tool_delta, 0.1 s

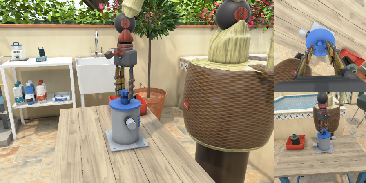R -48 273 856, 0 100 0, -71 0 70, 49. Camera 1291, 0 30 95, 100 0 0

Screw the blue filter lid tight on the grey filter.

R500500500500500502511
